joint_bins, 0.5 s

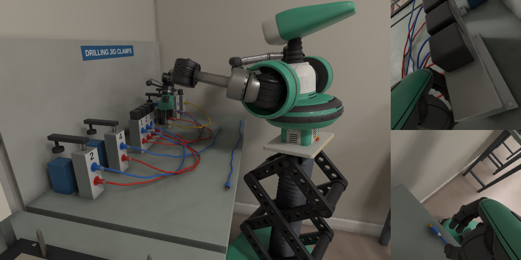R joints 125 52 -112 114 -71 106 17, 407 -224 1007, 23 13 -96, -70 -66 -26, 25, tips 15 27 124, 23 66 125, 6 67 125, -10 40 66, -21 39 59. L joints 109 26 -114 65 -83 102 -15, 580 232 940, 18 -11 -98, 61 -77 20, 7, tips 15 -37 124, 25 -59 125, 6 -59 125, -10 -42 58, -22 -41 53. Torso joints 246. Base. Camera -299 934 1310, 64 -69 -35, -73 -68 0

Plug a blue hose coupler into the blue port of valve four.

128 128 128 128 128 128 128 66 128 128 128 128 128 128 128 128 128 128 128 128 128 128 128 128 128 128 129 128 128 128 67 128 135 130 127 122 129 128 123 129 128 128 131 128 129 131 128 128 128 128
